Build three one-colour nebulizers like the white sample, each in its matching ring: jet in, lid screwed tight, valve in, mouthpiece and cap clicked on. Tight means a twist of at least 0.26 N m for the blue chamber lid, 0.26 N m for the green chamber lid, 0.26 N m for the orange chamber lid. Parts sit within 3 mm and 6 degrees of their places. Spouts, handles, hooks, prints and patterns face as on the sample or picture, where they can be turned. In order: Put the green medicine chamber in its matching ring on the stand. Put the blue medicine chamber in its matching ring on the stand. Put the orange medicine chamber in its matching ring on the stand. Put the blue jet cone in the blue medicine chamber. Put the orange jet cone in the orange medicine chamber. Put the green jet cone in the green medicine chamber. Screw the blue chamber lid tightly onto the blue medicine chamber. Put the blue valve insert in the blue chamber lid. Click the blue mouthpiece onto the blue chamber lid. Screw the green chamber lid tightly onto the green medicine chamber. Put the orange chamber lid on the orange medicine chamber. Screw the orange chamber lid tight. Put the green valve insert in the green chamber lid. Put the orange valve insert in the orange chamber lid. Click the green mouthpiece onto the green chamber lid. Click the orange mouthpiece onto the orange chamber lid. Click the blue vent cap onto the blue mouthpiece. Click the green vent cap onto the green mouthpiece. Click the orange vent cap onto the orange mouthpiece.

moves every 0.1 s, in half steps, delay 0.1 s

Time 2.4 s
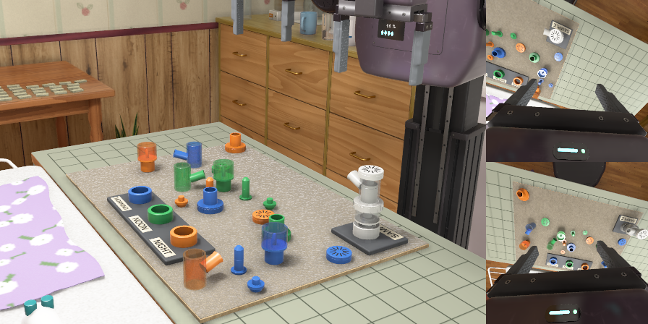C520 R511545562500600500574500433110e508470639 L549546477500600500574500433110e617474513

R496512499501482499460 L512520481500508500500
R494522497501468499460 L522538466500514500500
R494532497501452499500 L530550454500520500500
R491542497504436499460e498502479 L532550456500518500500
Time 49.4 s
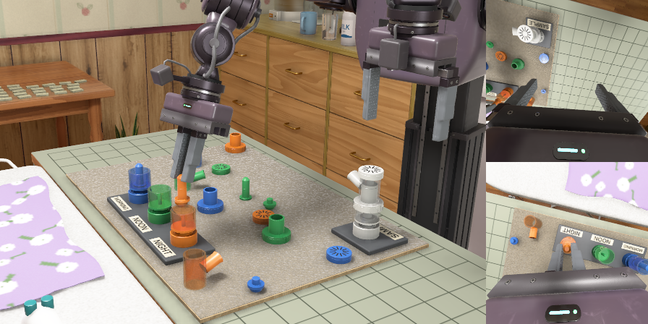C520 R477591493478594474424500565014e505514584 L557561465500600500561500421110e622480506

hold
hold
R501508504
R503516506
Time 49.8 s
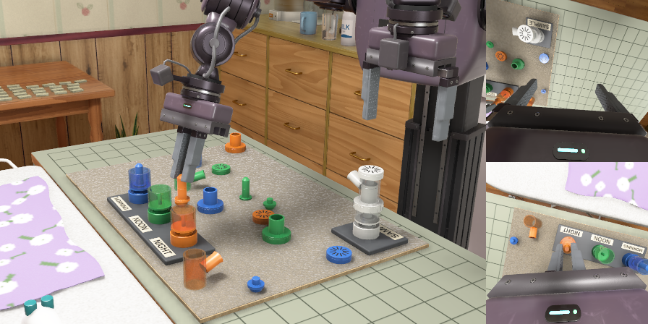C520 R477591492478594474424500565014e505514584 L557561465500600500561500421110e622480506

R503522506
R501526504
R500524503
R501520504
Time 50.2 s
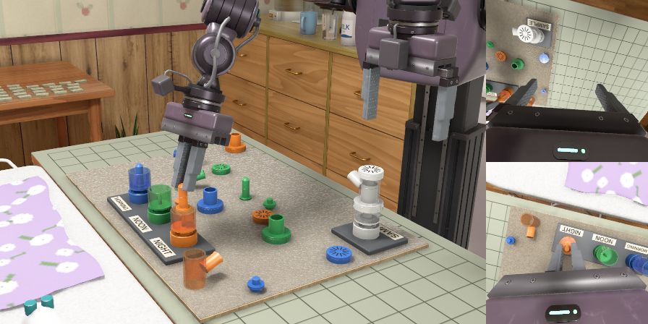C520 R478596493478594474424500565014e505516583 L557561465500600500561500421110e622480506

R501520504
R501522504
R501518504
R501514504
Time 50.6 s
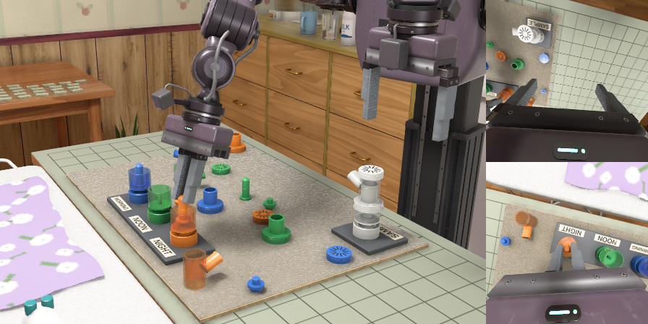C520 R477601493478594474424500565014e505519583 L557561465500600500561500421110e622480506

hold
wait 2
R501500504500500500514
hold
hold
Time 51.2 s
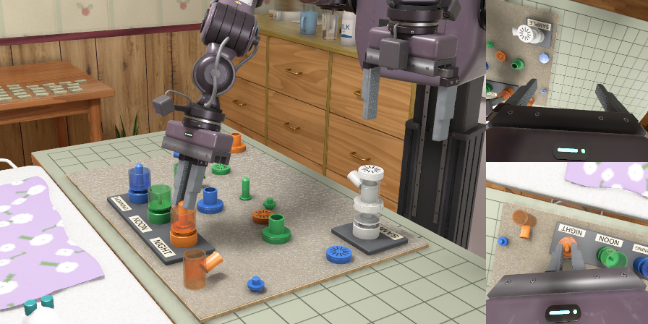C520 R477603493478594474424500565014e505520583 L557561465500600500561500421110e622480506

hold
hold
hold
R501496504
R501490504
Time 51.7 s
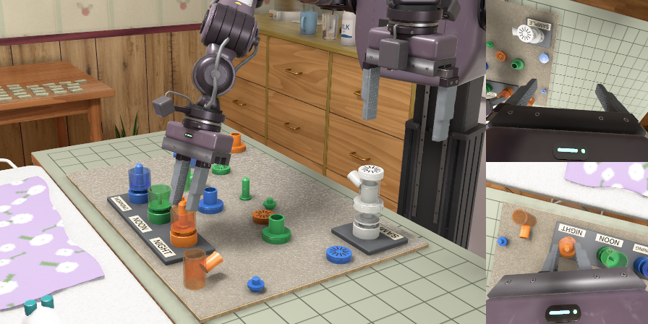C520 R478603493478594474424500565028e505520583 L557561465500600500561500421110e622480506

R502482507
R506476517501500499500
R515474531503502497504e490480513
R525482555503506497500e474476533
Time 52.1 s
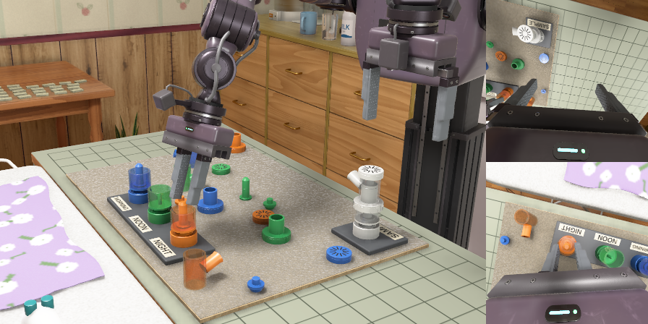C520 R478600494478594475424500565028e504518584 L557561465500600500561500421110e622480506

R537496580504508496500e461480549
R545506594507508493500
R550510601507510493500
R553512604507510493500
